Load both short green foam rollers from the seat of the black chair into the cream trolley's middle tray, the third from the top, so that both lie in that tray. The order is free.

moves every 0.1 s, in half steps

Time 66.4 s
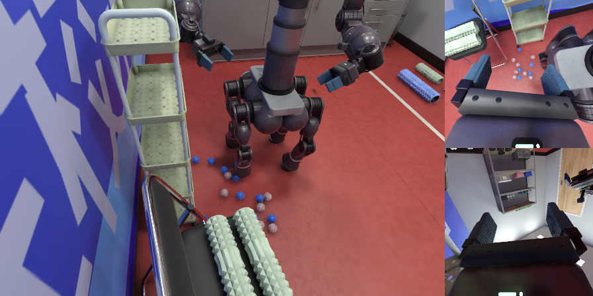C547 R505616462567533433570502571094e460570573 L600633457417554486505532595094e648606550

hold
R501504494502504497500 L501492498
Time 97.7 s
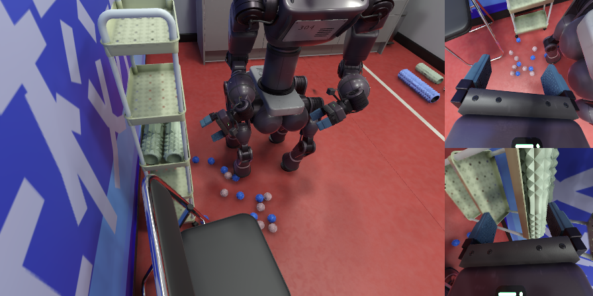C547 R492690448415546474454412491094e525652545 L604677453417555486505532595094e668663542

R515506497
R505502499
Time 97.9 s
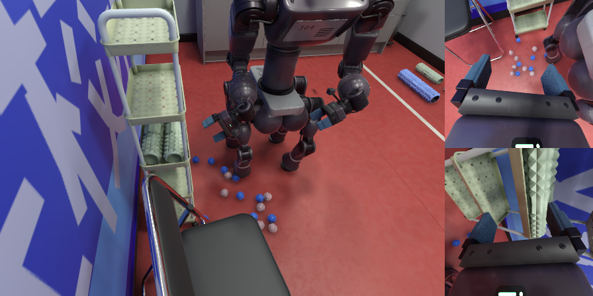C547 R493690447415546474455411490094e526653544 L604677453417555486505532595094e668663542

hold
hold
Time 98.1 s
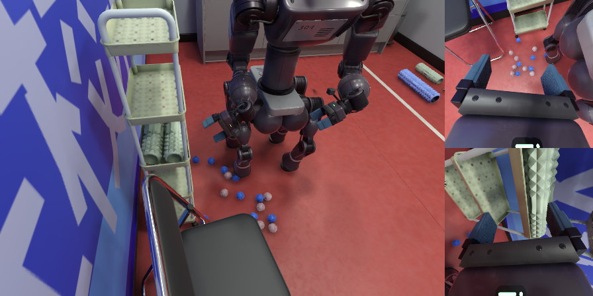C547 R493690447415546474455411490094e526653544 L604677453417555486505532595094e668663542

hold
hold
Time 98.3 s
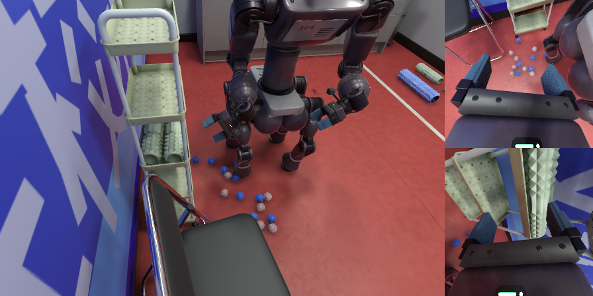C547 R493690447415546474455411490094e526653544 L604677453417555486505532595094e668663542

hold
hold
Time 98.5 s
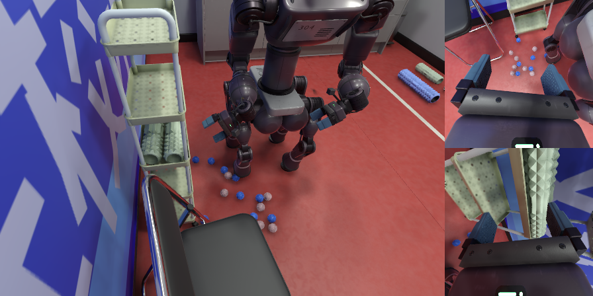C547 R493690447415546474455411490094e526653544 L604677453417555486505532595094e668663542

done
